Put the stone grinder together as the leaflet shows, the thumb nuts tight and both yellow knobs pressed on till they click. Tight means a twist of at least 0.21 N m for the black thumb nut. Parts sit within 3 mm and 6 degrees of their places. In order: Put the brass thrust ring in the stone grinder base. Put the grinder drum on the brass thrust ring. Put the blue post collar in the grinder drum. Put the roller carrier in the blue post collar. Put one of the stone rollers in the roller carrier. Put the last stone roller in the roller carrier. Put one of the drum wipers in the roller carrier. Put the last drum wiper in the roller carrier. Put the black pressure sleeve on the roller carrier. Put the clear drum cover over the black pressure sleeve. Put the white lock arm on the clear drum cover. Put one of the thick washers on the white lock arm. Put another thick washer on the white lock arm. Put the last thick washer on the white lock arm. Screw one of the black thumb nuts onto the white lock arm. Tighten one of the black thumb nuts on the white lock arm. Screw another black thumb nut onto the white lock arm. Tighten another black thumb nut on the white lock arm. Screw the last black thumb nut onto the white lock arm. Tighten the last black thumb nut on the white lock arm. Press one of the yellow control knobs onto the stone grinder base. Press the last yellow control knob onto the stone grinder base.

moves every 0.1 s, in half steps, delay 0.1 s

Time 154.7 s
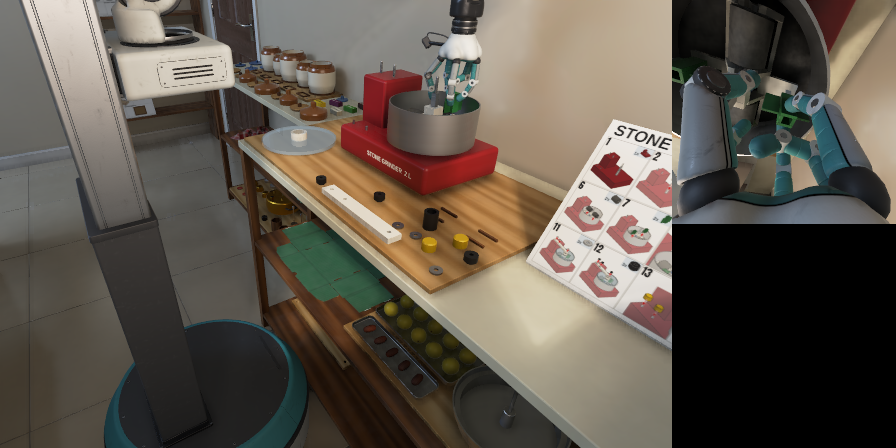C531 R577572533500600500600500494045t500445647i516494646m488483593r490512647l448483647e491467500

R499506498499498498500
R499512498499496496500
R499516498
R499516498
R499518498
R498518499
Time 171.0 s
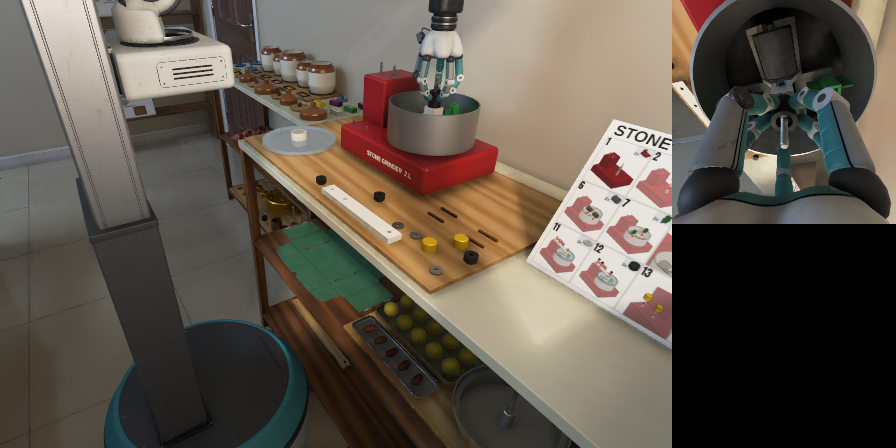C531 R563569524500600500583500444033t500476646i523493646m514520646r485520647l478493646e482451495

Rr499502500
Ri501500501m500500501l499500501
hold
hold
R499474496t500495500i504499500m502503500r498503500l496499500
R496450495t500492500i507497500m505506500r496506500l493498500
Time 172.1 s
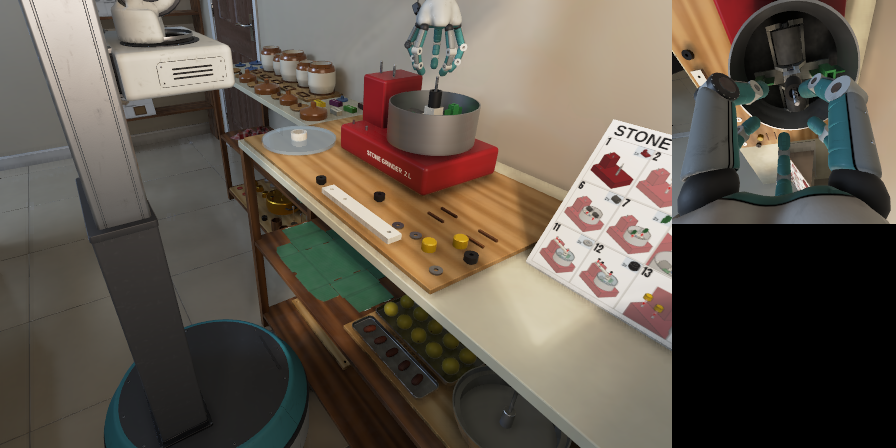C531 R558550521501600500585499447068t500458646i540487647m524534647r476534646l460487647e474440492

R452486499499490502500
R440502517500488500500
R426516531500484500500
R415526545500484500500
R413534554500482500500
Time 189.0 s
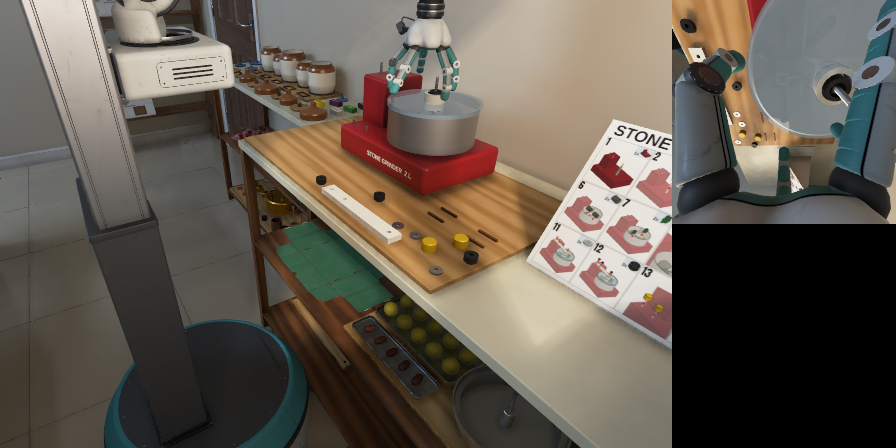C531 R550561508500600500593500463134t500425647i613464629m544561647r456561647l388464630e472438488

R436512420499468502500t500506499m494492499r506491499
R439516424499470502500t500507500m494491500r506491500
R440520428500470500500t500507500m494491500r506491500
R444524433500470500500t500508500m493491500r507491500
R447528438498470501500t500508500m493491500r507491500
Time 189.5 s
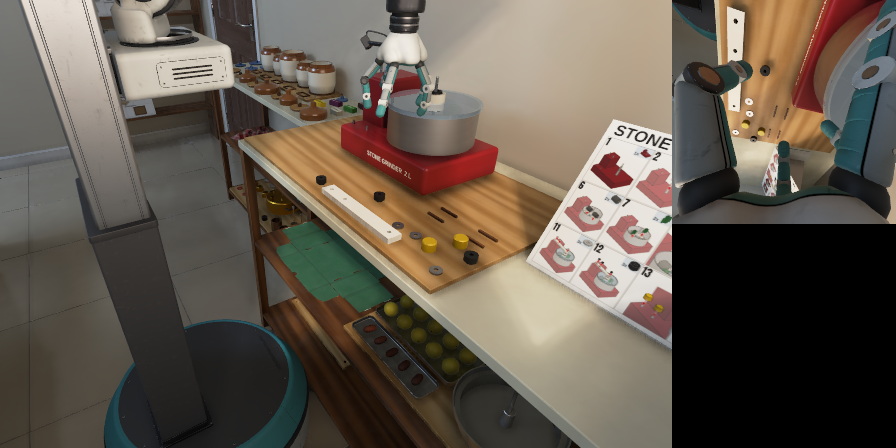C531 R534566487500600501600500492105t500435647i613464629m535547647r465547646l388464630e464430478

R452532441498470501500t500508500m493491500r507491500
R453536443498470501500t500508500m493490500r507491500
R456542448500470500500t500509500m493490500r507491500
R460546453500472500500t500510500m493490500r507491500
R466548460498474501500t500510500m497496500r503496500
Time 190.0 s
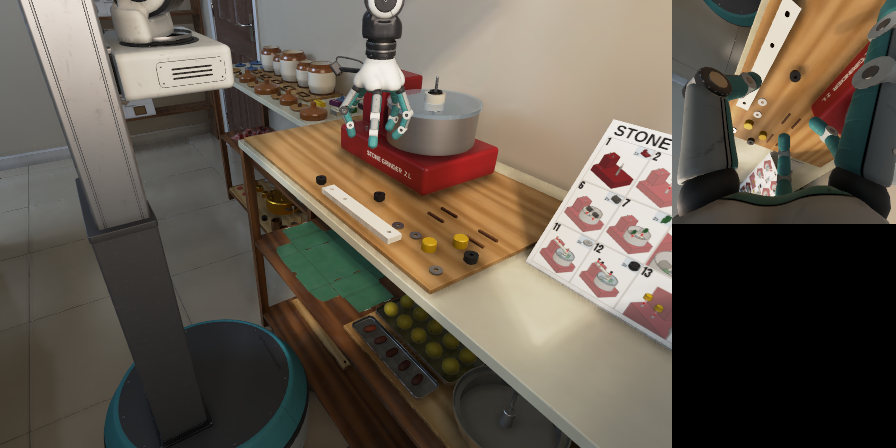C531 R522576472500600500598500520073t500448647i613464629m524533647r476534647l388464630e463429472

R472550466498474501500t500511500m497496500r503496500
R476554474500476500500t500511500m499498500
R479558479500476500500t500503499m497496499r502496499
R484560482500478500500t500511496i497501502m493490496r507489496l502501502
R490562486500478500500t500502500i500499500m501500500r500500501l500500499
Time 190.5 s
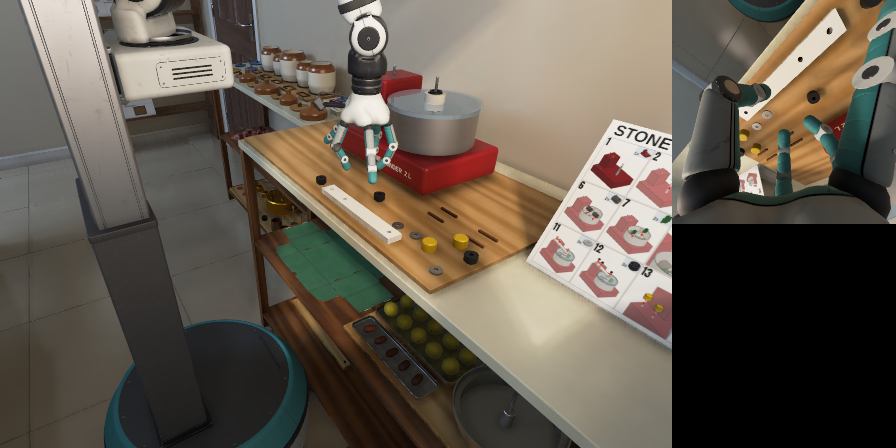C531 R515591465499600500590501543054t500462646i613464629m520527646r480527646l388464630e471435468

R492554492500482500500t500504499i499500500m499498499r502498499l501500500
R495538497499488498500t500498502i502499498m503505502r497505502l498499498
R498520499499494498500i501500499
hold
R498500499
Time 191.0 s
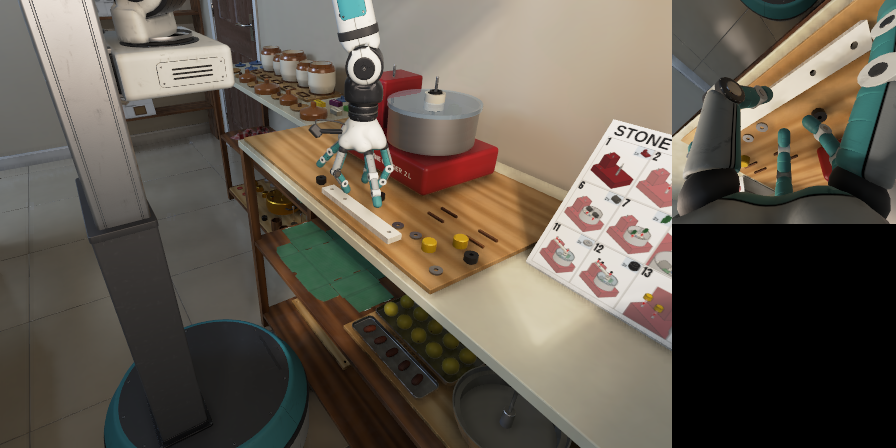C531 R514602463499600500585500553052t500465646i612463629m520527646r480527647l387463629e480444466

hold
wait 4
R498514501
R496530501
R496544501
R498548501
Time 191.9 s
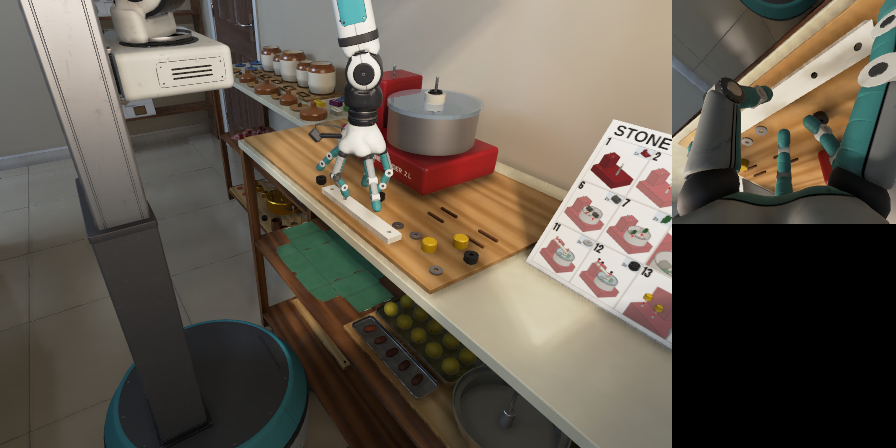C531 R514605463499600500585501553053t500465646i613463629m520528647r480528647l387463629e482446466

R498544499
R498534499
R498524499
R500514500
R498506501
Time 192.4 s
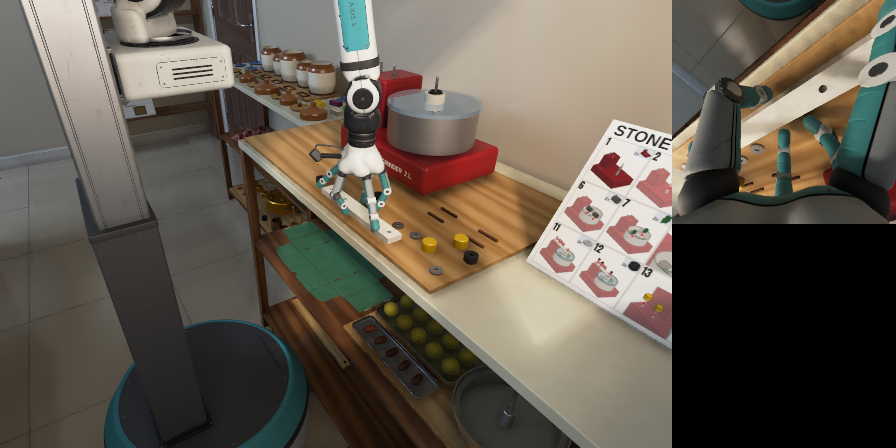C531 R514616463499600500585501553053t500465646i613463629m520528647r480528647l387463629e489455465

hold
hold
Rt500501500m499499500r501498500
Rt500505500m497496500r503495500
Rt500508500m495493500r505493500
Rt500510500m494491500r506491500
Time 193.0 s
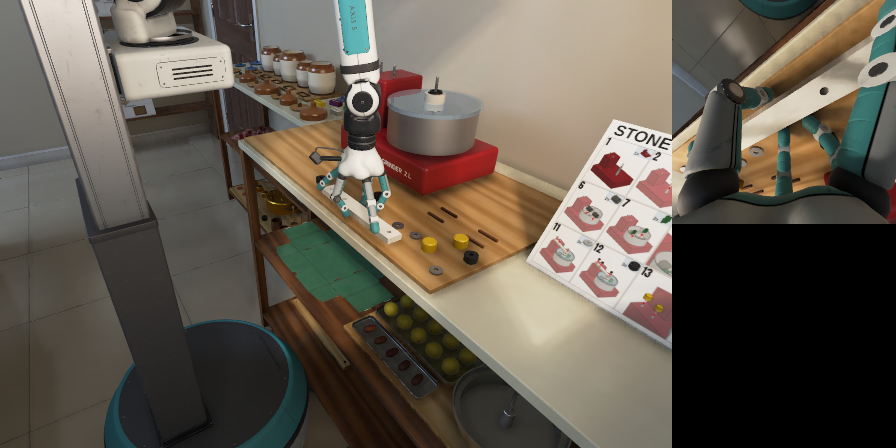C531 R514617463500600500585500553047t500468646i613463629m518526647r482525647l387463629e489456465

Rt500511500m494491500r506491500
R498500499t500501500m500499500r501498499
Rt500510494i498501502m495493495r506492494l503501503
Rt500520488i495502505m490485490r511484489l506502505
Rt500527483i494502505m486480486r514479486l506502505
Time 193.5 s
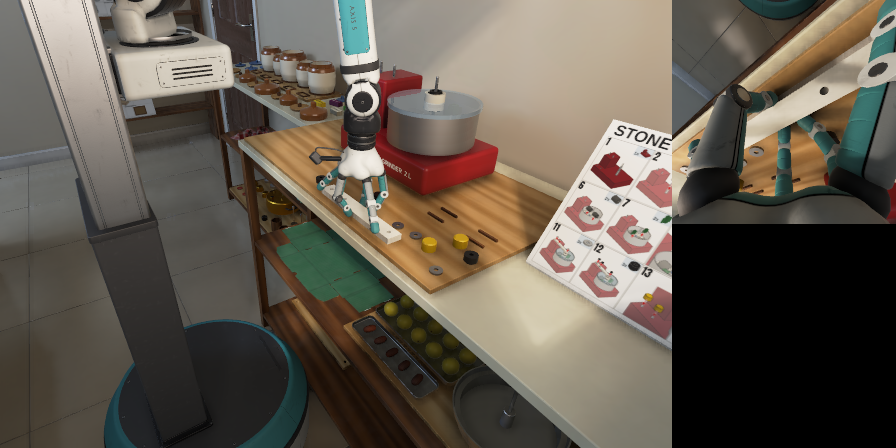C531 R514617463500600500585500553035t500474647i612464630m514521647r486521647l388464630e489456465

Ri494502505l506502505
Rt500526484i494502505m491480488r509479488l506502505
Ri494502505m496480491r505479490l506502505
Ri494502504m497480491r504479490l506502504
R498494501i494502504l506502504
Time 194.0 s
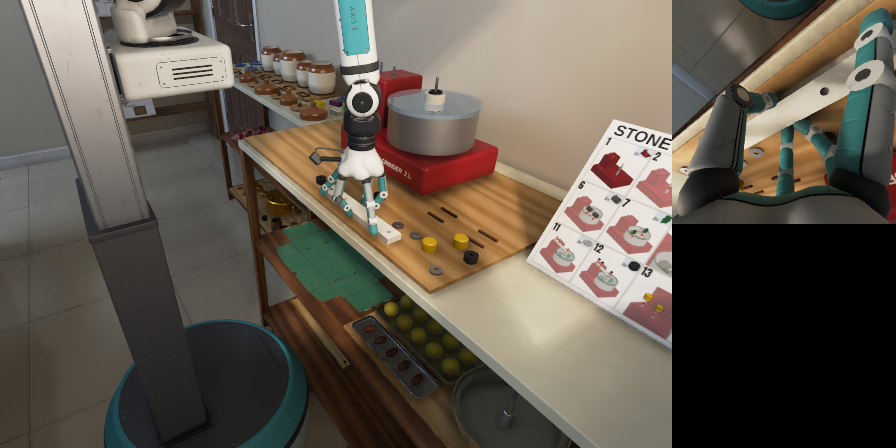C531 R514617463500600500585500553030t500475646i603467638m509520644r491520645l398467638e490456465

R498476501i495502503m497479490r503478489l506502504
R499456502i494502504m498479490l507502504
R502438508m499478490r502477489
R504430515
R507428523m499479491r501477490l503501501
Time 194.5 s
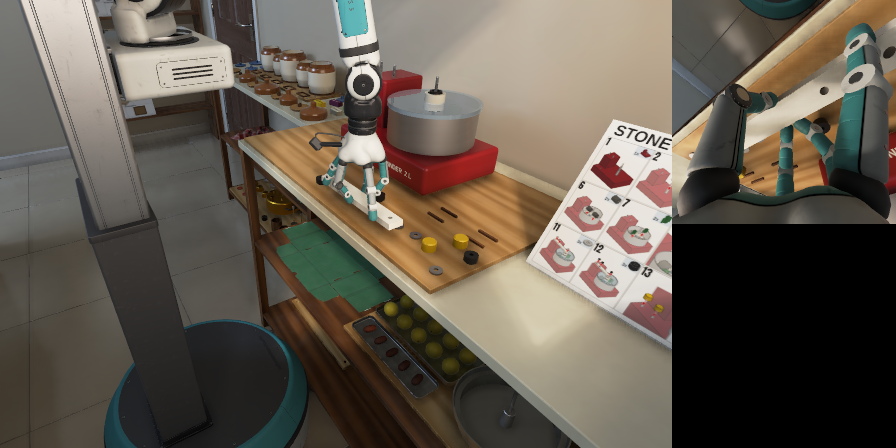C531 R514607464500600500585500553030t500474646i594470643m510519645r491520645l407470643e485449466

R509432531
R509434539m501479491r499478490l503501501
R514434548
R516434556
R518436564t500528483m503479491r498477490
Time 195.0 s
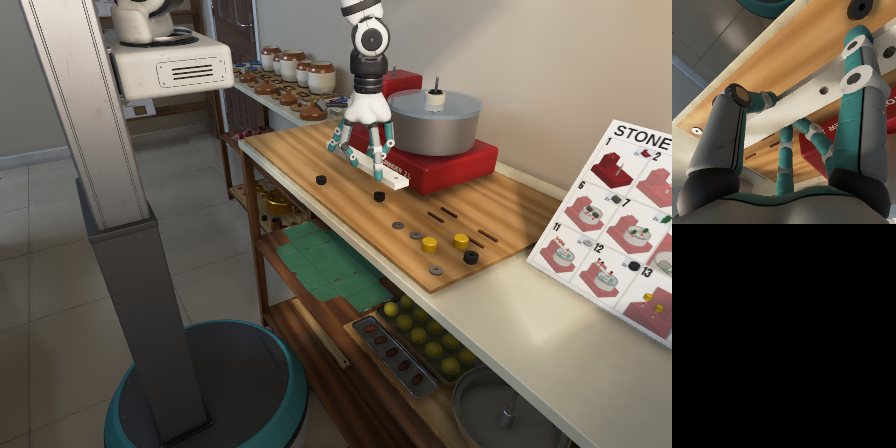C531 R518590475500600500585500553030t500474646i594470644m510519645r490519645l410471645e473437473

R522438571
R524438576m504479492r497477491
R523442581
R525444582m505479492r496477491
R526448586
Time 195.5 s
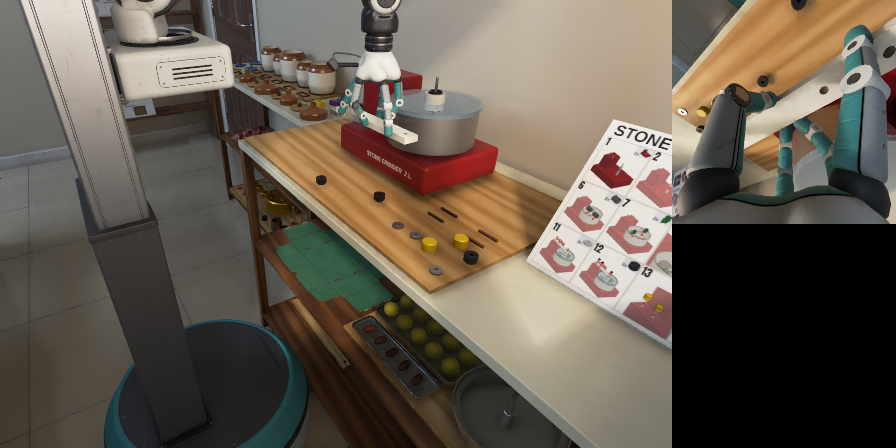C531 R524574496500600499585501553030t500473646i594470644m510519645r490519645l410471645e464430481

R527450588m506479492r494477491
R527452588
R529452587
R531452587m507479492r493477491
R531454587
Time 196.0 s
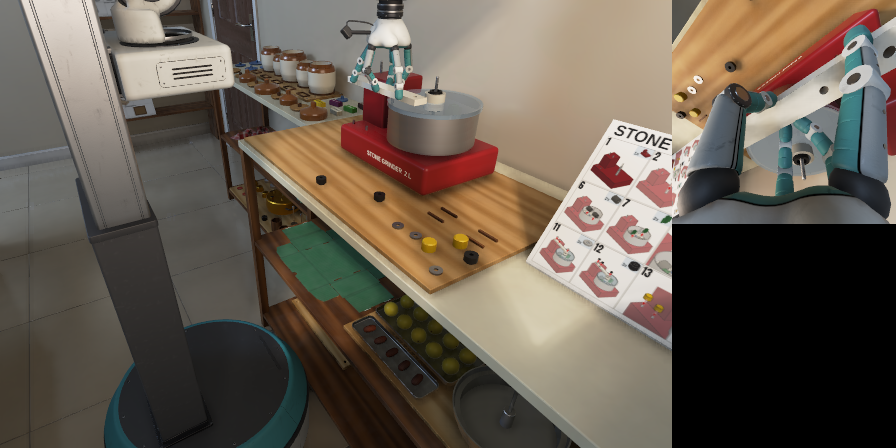C531 R531560520500600499585501553030t500473646i594470644m510519645r489519645l410471645e461430490

R533456586t500529482m509478492r492477491
R534460584
R535468571
R535478557m510479493r490477491
R537492542
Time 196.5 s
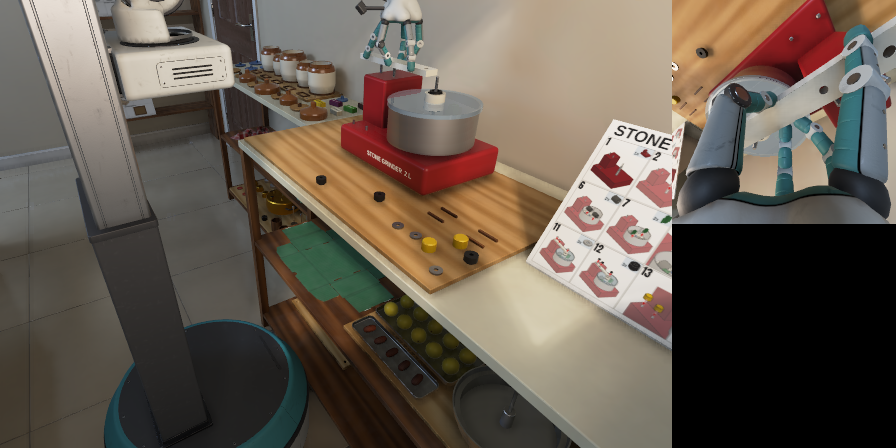C531 R540551542499600499585501553030t500473646i594469644m511518645r489519645l410470645e464435499

R538504531
R530510519
R520508511
R509504504
hold
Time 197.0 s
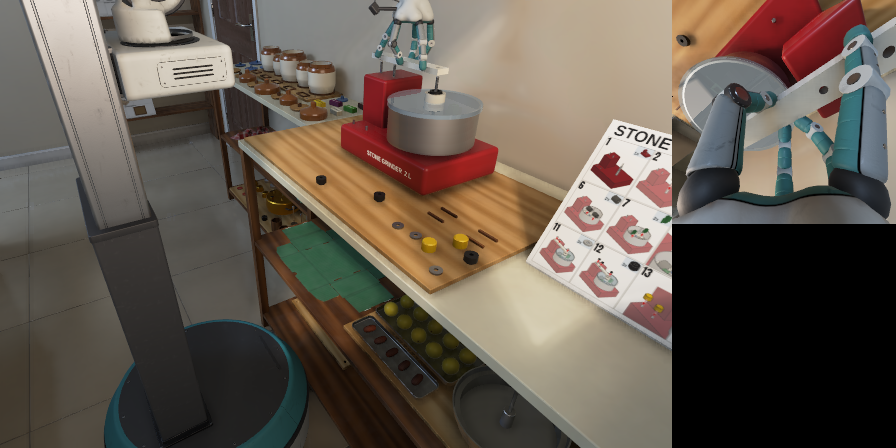C531 R548552549499600500585501553031t500473646i594470644m512518645r488518645l410470645e470442503

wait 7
R499496496
hold
hold
hold
R501504498
R503510497
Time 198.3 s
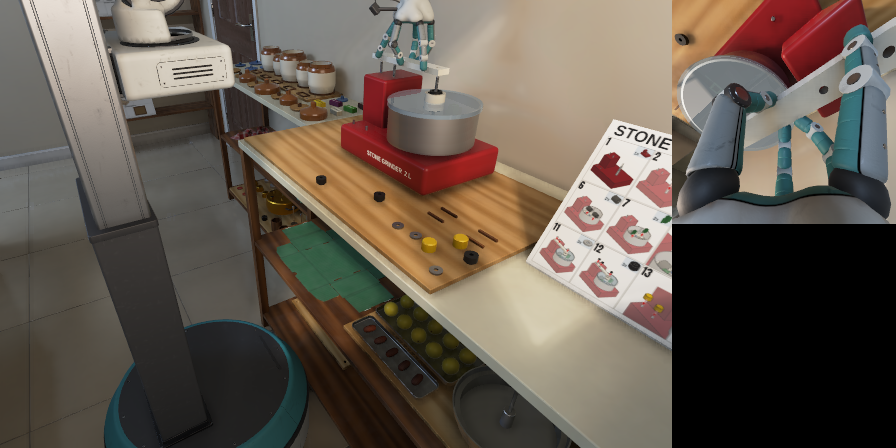C531 R549552549500600500585500553031t500473646i594470644m512518645r488518645l410470645e470442504

R501512498
R499510498
R499510498
R499510498
hold
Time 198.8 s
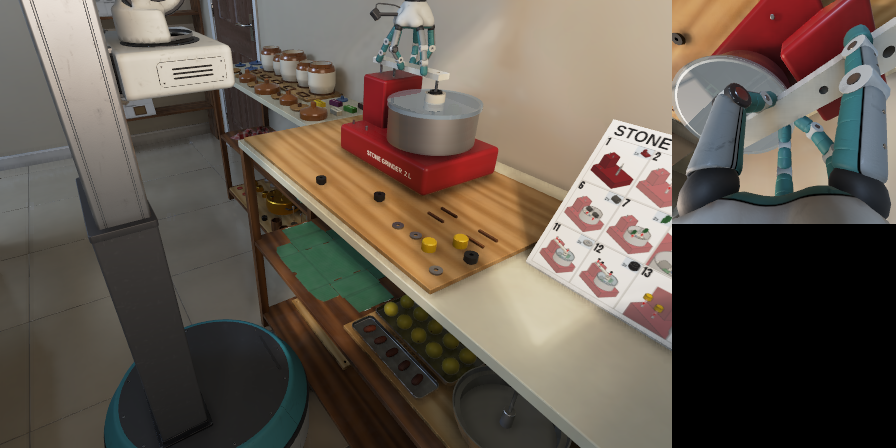C531 R549556549500600500585500553031t500473646i594470644m512518645r488518645l410470645e472444504

Rt500530481r491478492
hold
hold
R499506496
R499514496
R499522496
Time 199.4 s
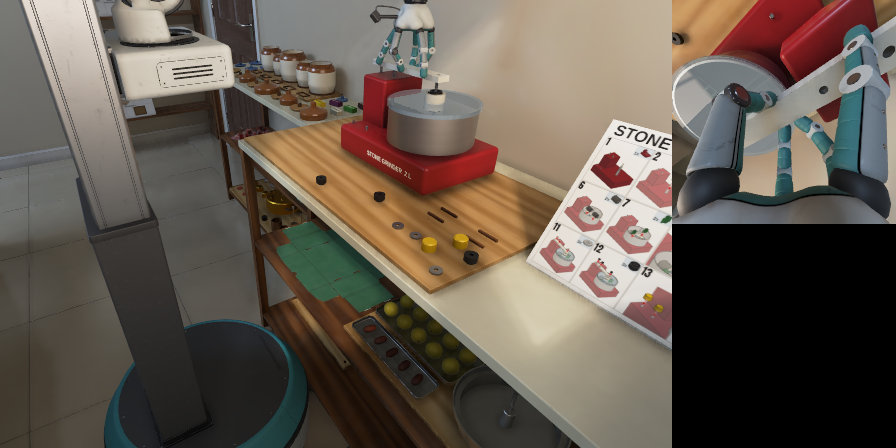C531 R549557549500600500585500553031t500473646i594470644m512518645r488518646l410470645e472444504

R499524498
R499520496
R499512496
hold
hold
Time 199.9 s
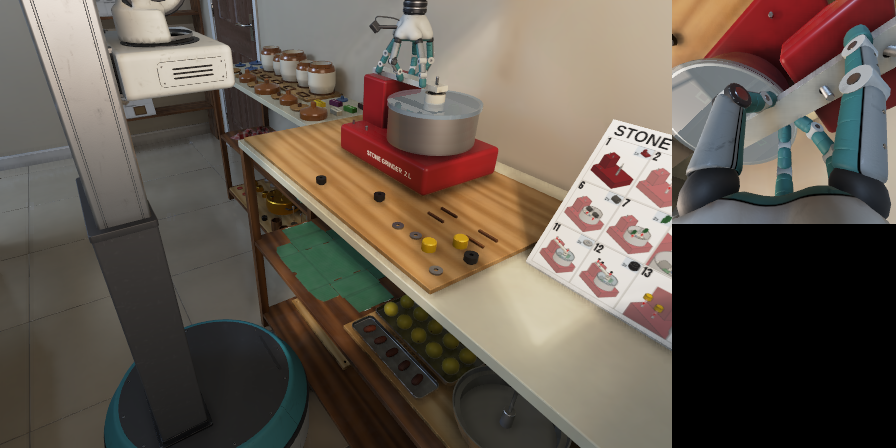C531 R549563549500600500585500553031t500473646i594470644m512518645r488518646l410470645e474447505

R499500498
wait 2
Rt500516492m500492497r500491497
Rt500500499m500499500r500499500
R499502496t500499500m501500500r499500500
Rm502500500r498500500
Rt500500499m502500500r498500500
Rt500499500m502500500r498500500
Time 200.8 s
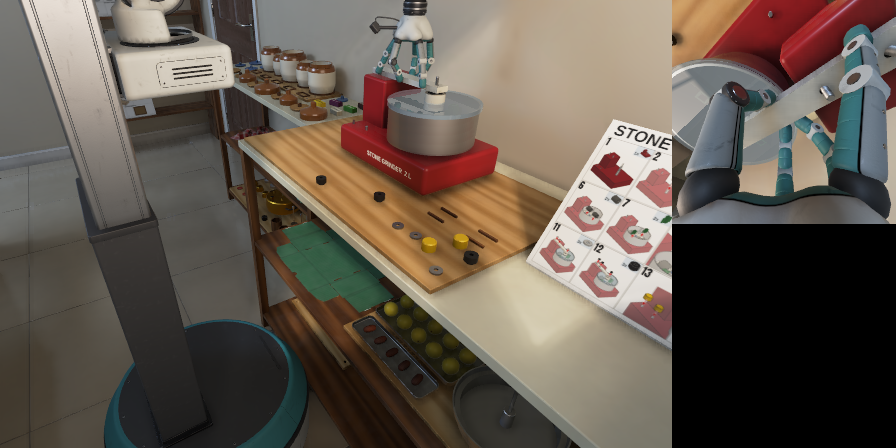C531 R549563549500600500585500553035t500471647i594469644m512520646r488520646l410470645e474447505

Rt500496500i501500499m504504500r496504500l498500499
Rt500493500i509497494m508508500r492508500l491497495
Rt500495500i513496491r492508500l485496491
Rt500499501i513496491m504504501r496504501l483495489
Ri510497492l486496490
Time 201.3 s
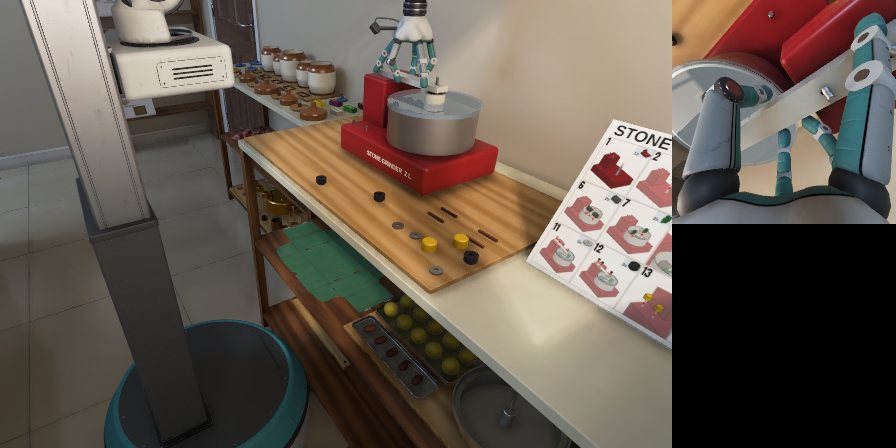C531 R549563549500600500585501553053t500464646i603466637m519527646r480528646l400467639e474447506

Rt500502500i507498494l491497493
Ri504499496
hold
Ri504499496l499500499
R499488496
R499472490l499500499
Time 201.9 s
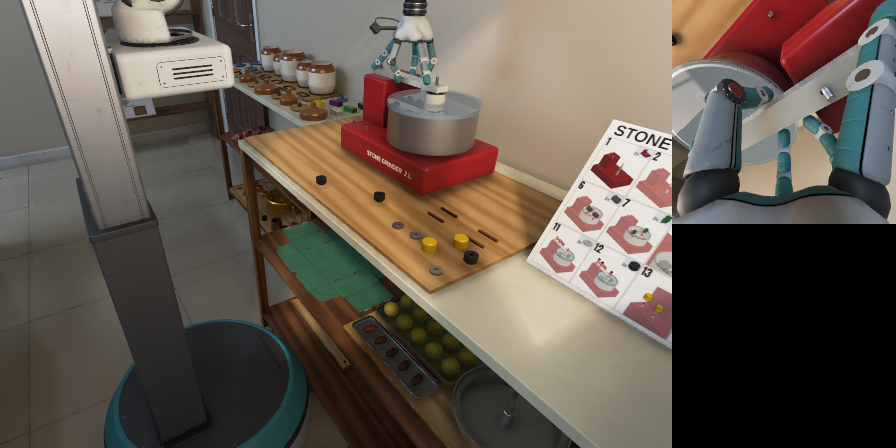C531 R549563549500600500585500553052t500466647i609465632m520528647r480528647l388464630e474447505

R497462476
R498462457
R499470452
R499480461
R499490475
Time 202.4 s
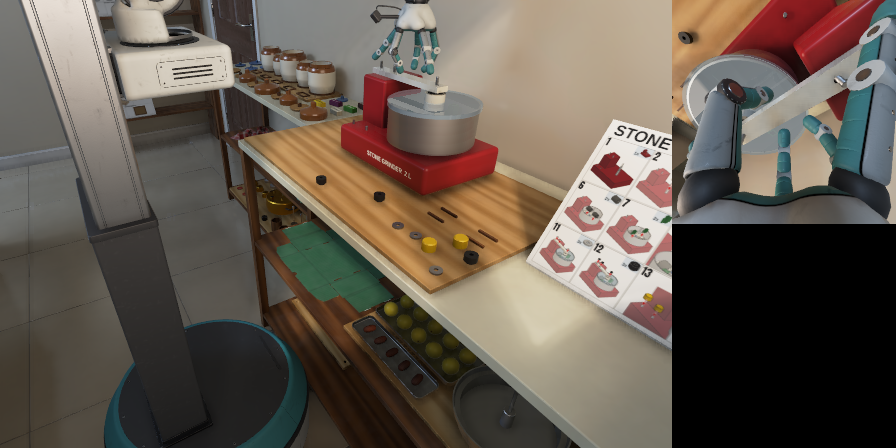C531 R549555542500600500585500553052t500466647i610465632m520528647r480528647l387464629e471441501

R499496490500498500500
hold
hold
hold
Rt500497501i502499498m502502501r498502501l501500501
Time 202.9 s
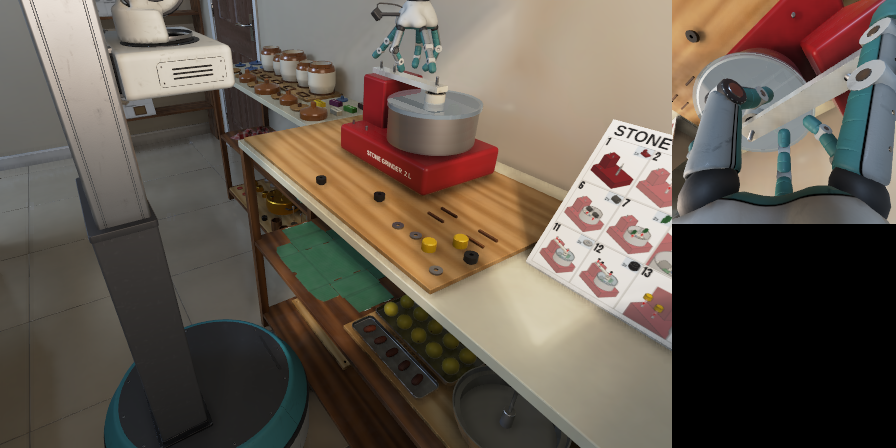C531 R549554539500600500584500554052t500466647i610465632m520528647r480528647l387464629e470440499

Rt500483504i496501503m509513504r491513504l507502506
Rt500465505i486504510m521529505r479529504l517505513
Rt500456501i479507513m527537500r473537500l523507515
Rt500464497i483506509m524532496r476532496l520507512
Rt500477495i491503503r486519495
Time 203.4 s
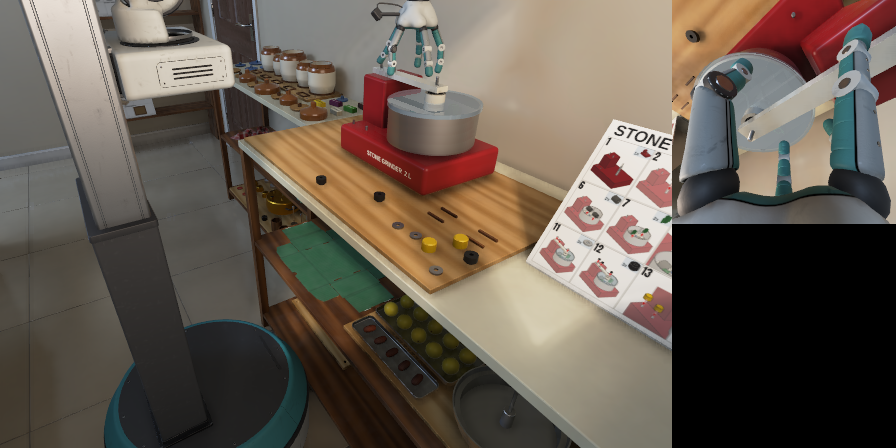C531 R549554539500600500584500554132t500425651i590471646m543560651r457560651l406469643e470440499

Rt500488496
Rt500495498
Rm500501499l501500500
R494488493500502500500t500505500i498500499m498498499r502498499l504501500
R487470489500504500500t500509500i494502500m496495500r504495500l507502500
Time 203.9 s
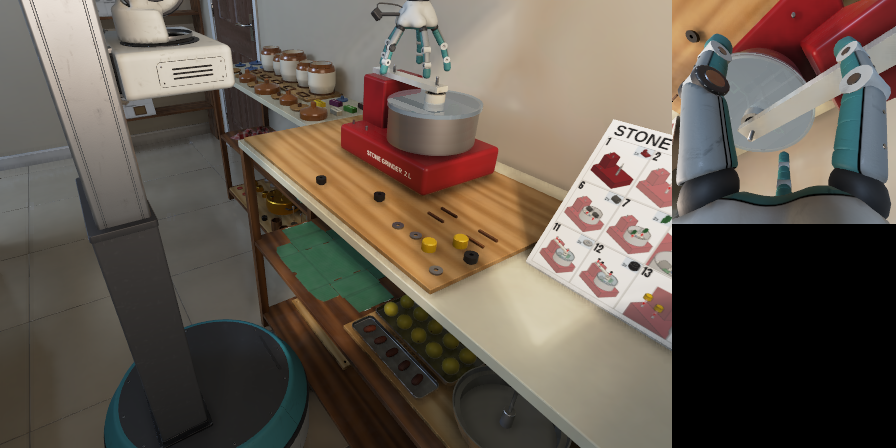C531 R549554539500600500584500554158t500409647i585473647m553572647r447572647l414472647e470440499

R472462481500508500500t500511500i491503500m495493500r505493500l509503500
R452466470500514500500t500510500i491503500m494492500r506492500l510503500
R446476463500516500500t500508500i490503500m494492500r506491500l510503500
R454488463500514500500t500506499i490503499m494492499r506492499l510503499
R468502459501514502500t500505499i490503499m494492499r506492499l510503499
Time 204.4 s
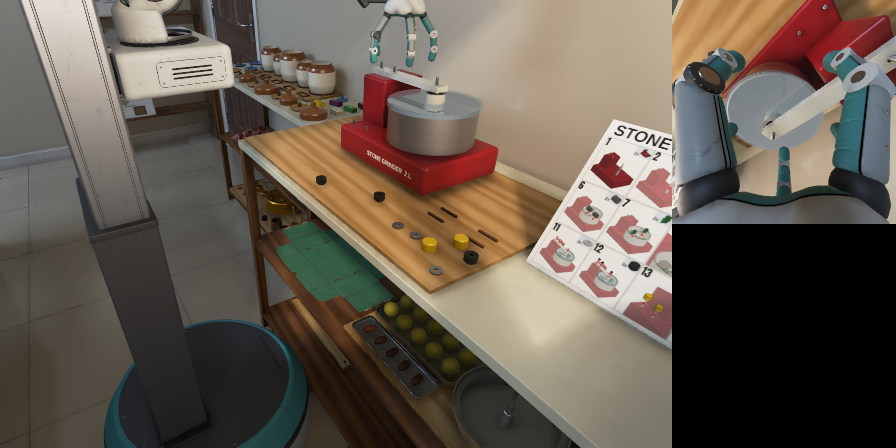C531 R539547533500600500589500545134t500425647i571477647m544561647r456560647l429477647e462432495

R479512448501518502500t500505500i490503500m494492500r506491500l510503500
R487522431500522500500t500507500i490503500m494492500r506491500l510503500
R491530415500524500500t500508500i489504500m494491500r507491500l511503500
R496536404500526500500t500508500i489504500m493490500r507491500l511504500
R500542398500528500500t500508500i489504500m493490500r507491500l511504500
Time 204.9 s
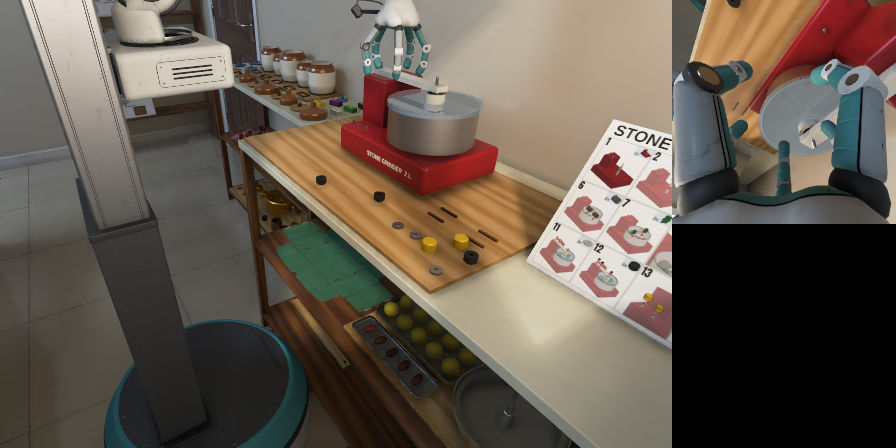C531 R535552515500600501596500527105t500435646i555482646m535548647r466547646l445482646e458428488

R502546398498530501500t500509500i489504500m493490500r507490500l511504500
R505546399498530501500t500508500i489504500m493491500r507490500l511504500
R507546398500530500500t500509500i489503500m493491500r507490500l511503500
R509546398499528498500t500510500i489503500m493491500r507491500l511503500
R508546396498528499500t500511500i489503500m493490500r507491500l511503500
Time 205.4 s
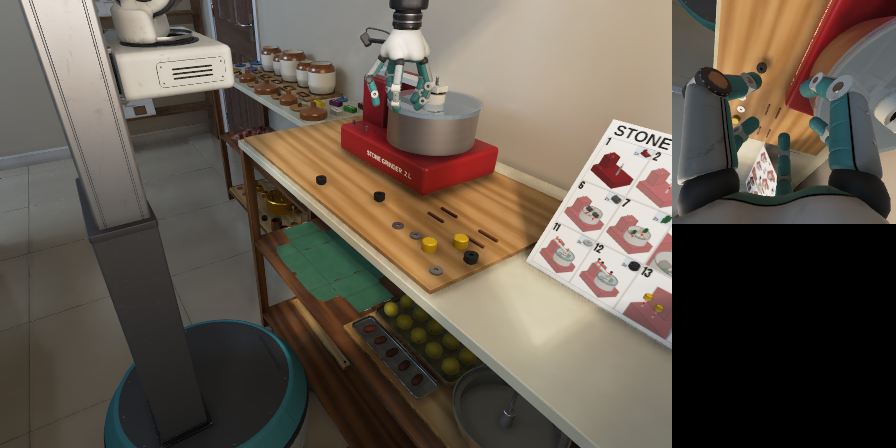C531 R537565488499600501600501499073t500449646i539487647m524534647r476533647l461487647e464430479

R509546398498528501500t500511500i489504500m493490500r507491500l511504500
R509546400500528500500t500511500i490503500m493491500r506491500l510504500
R512548401499528498500t500511500i495502500m497496500r503495500l505502500
R511548399498528499500t500511500i496501500m498496500r502497500l504501500
R511548399498528501500t500510500
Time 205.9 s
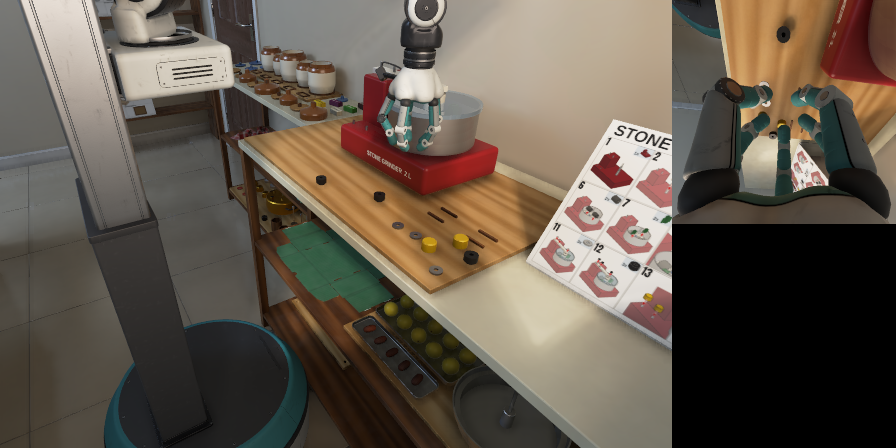C531 R540578461500600501596500473042t500467647i526492647m516522647r484522647l474492647e473437468

R514546401499528498500t500506497i488504495m493490495r507490495l512504495
R514546401499528498500t500501500i499500500m499499500r501499500l501500500
R512546401498528499500t500501501
R512548403498528499500t500507498i493503496m495494496r505493496l508502496
R512548403499528498500t500500501i502499501m501502501r498502501l498499501
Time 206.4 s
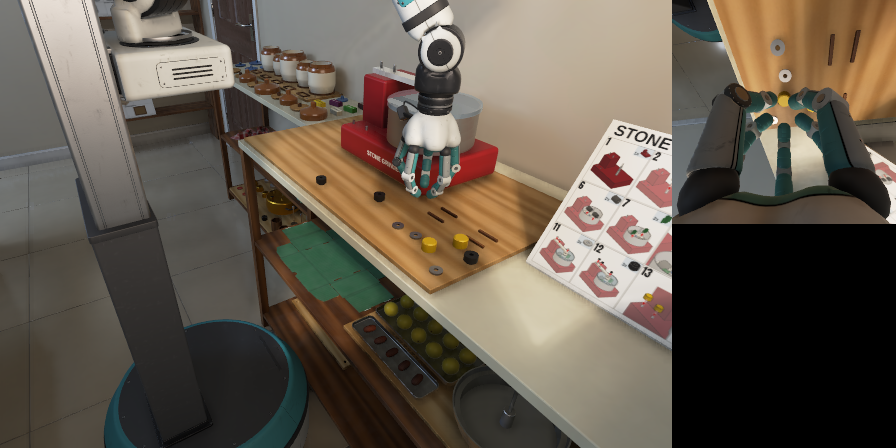C531 R545592434500600500586500449032t500474646i522493646m514518646r487518646l478493646e482449453

R512546403500526500500t500501500i500501500m500501500r499500500l499500500
R510542412498524501500t500498502i506498503m504505503r496506503l493498503
R510536426498522499500m502503501r498503501l496499501
R507526444499516498500
R502516464499510498500m501501500
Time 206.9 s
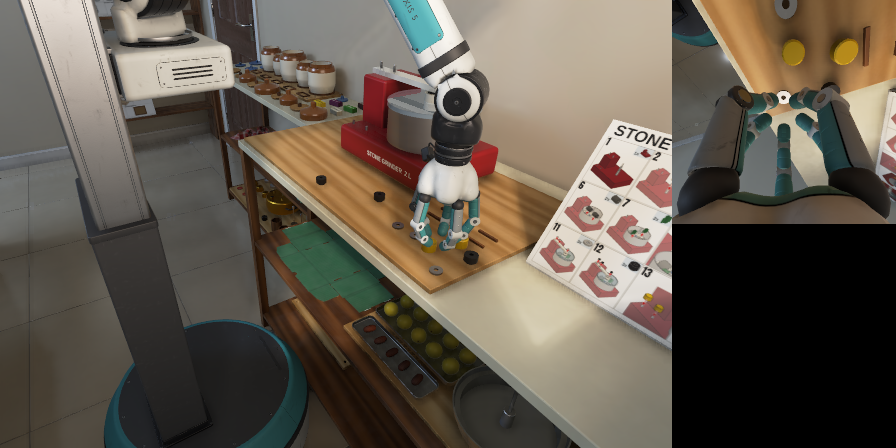C531 R548604411500600501572501431032t500475647i523493647m514520647r486519646l477492646e487463439

R500508479498506499500
hold
hold
hold
hold
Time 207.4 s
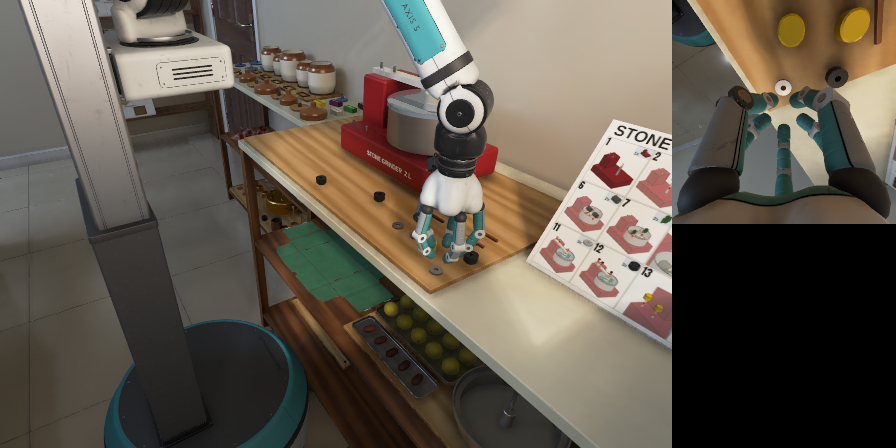C531 R549605407500600500569500428033t500475647i523493647m515520646r485520646l476492646e488467437

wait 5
R497498503
hold
hold
hold
R495516512
R493536521
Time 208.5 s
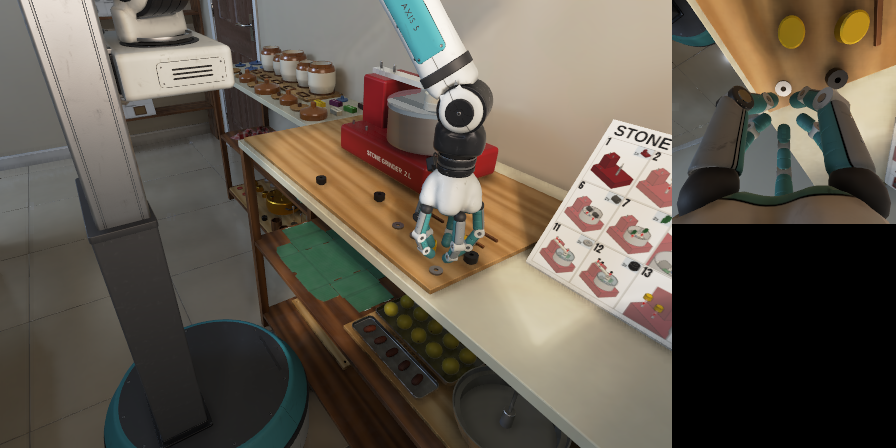C531 R549606407500600500569500428033t500475647i523493647m515520646r485520646l476492646e488466437

R494546516502500501500
R498544507
R496536501500500500500
R496522501
R496510501
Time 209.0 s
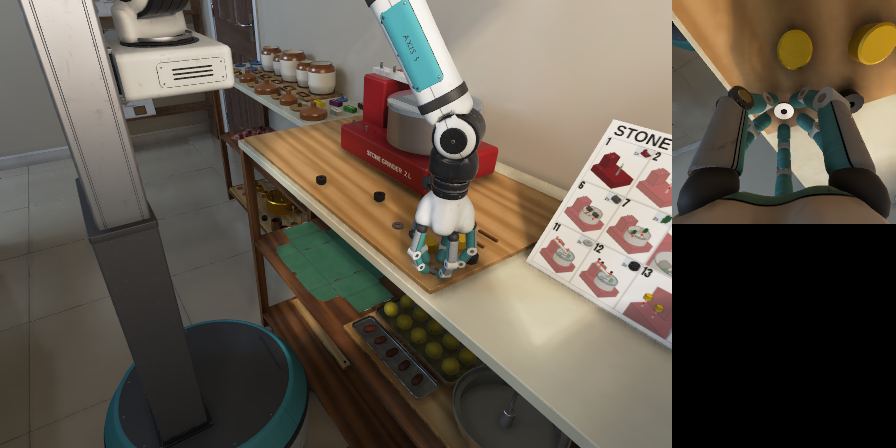C531 R548617410499600501570501428033t500475647i523492647m515520647r485520646l476492646e491474437

hold
Rt500499500
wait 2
Rt500504500i497501500m498498500r502498500l503501500
Rt500508500i493502500m496495500r504495500l506502500
Rt500508500i490503500m494492500r506492500l509503500
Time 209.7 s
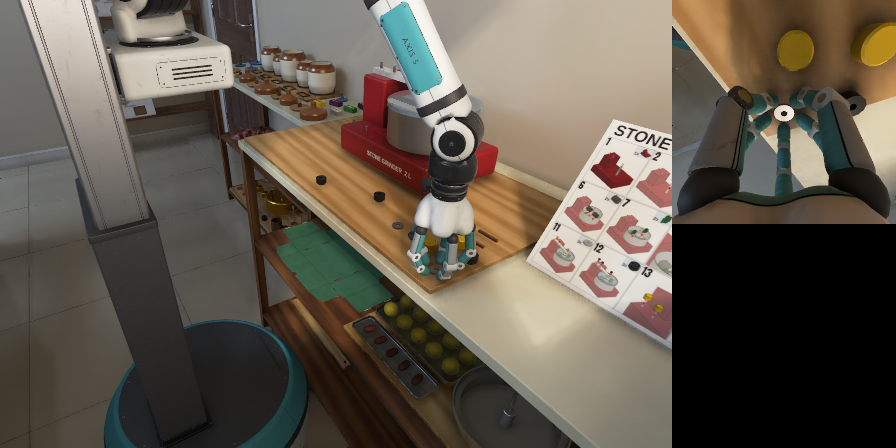C531 R548618410500600501570501428031t500477647i522493647m514519646r486519646l477492646e491475436

Ri495502500m497496500r503496500l505502500
Rt500504500i495502500m497496500r503496500l505502500
R496502501t500504498i494502497m497496497r503495497l505502497
Rt500505497i492503496m496494496r505493496l507502496
Ri493503495
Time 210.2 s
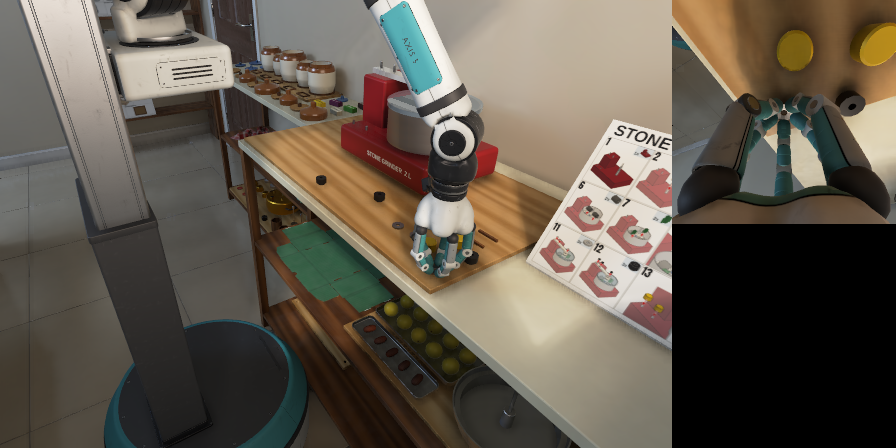C531 R548617410500600501570500428014t500485646i514495646m509512646r490513646l485495646e491475436

Rt500505498i492503496m496495497r505494496l507502497
Ri491504495m495494496r506493495l508503496
Rt500505498i490504495m495493496r506492495l509503495
Rt500506497i489504494m494492495r507491494l510503494
Ri487505493m493491494r508490494l511504494
R497494505t500507496i486505492m493490493r509489493l512504493
R496480509500498500500t500508495i485505491m492489492r509488491l514504492
R499462527500492500500t500509495i484506490m491488491r510487490l515505491
R500450552500488500500t500510494i483506489m490487490r511486489l516505490
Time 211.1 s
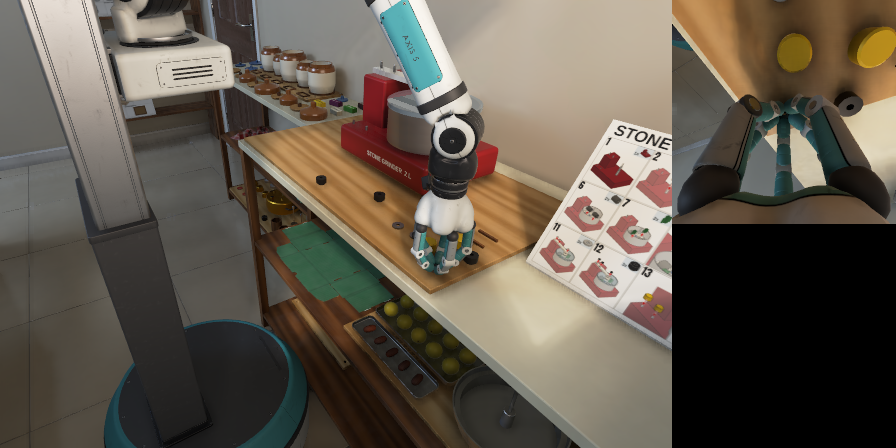C531 R548616411500600501570501429011t500488645i513495646m508511645r491511646l486496646e491473437

R502442574500486500500i482507488m490486490l517506489
R502438589500484500500t500511493i481507487m489485489r512485488l518506488
R504436595500482500500t500512493i480507487m489485488r512484487
R502438595500482500500t500511493i481507487
R502438595502484499500m489485489r512485488
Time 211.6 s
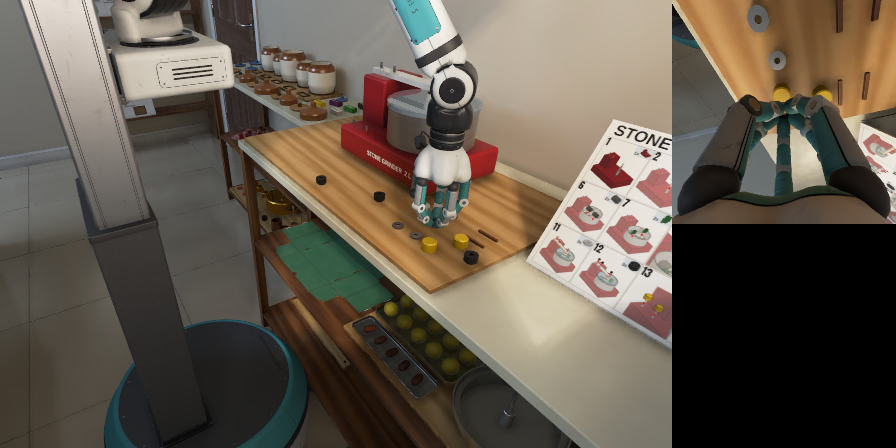C531 R549601431500600500579500439011t500488645i513495646m508511645r491511646l486495646e488459449

R502438595502484499500i481507488m489486489l517506489
R502438595500484500500r511485488
R502440595501484502500
R502440597502484501500
R504440596502484499500
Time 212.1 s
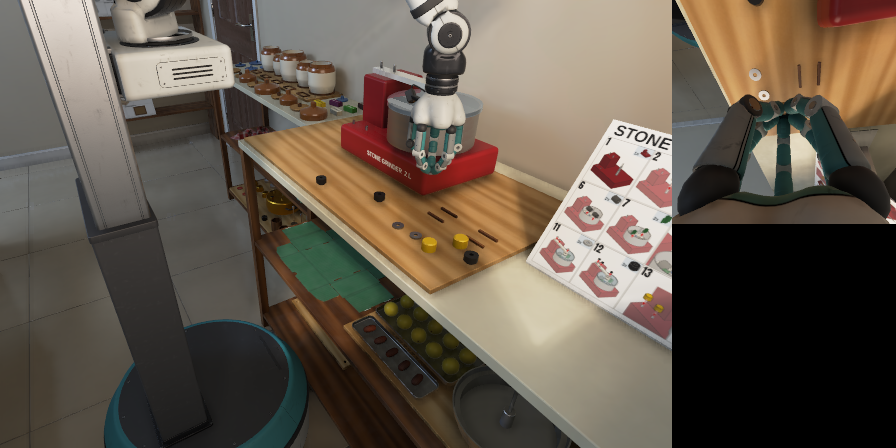C531 R550585457500600500588500452011t500488645i513495646m508511645r491511646l486495646e482446464

R504440595500484500500
R504442595501482502500t500510494i482506488m490486489r511486489
R504442596502482501500
R506442596502484499500
R506442596500484500500m490487490l516505490
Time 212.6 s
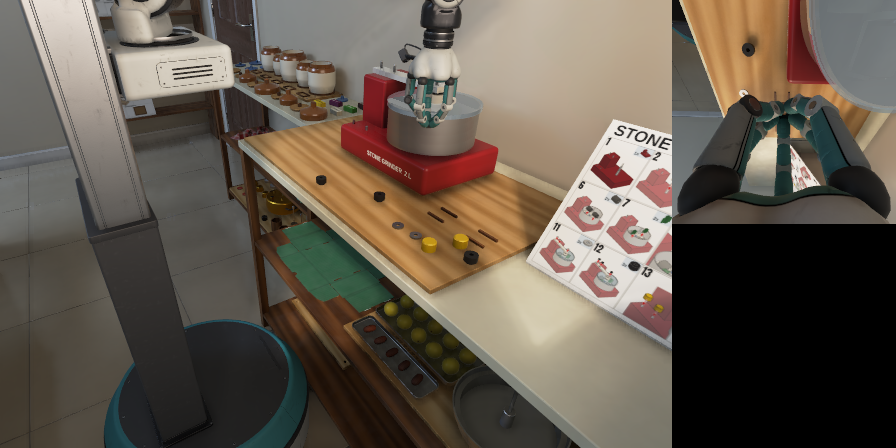C531 R552569483500600500594500466011t500488645i513495646m508511645r491511646l486496646e476439476

R508442595500484500500
R510446595500482500500
R512448594502482499500i483506489
R516454585502484501500
R518464572502488501500
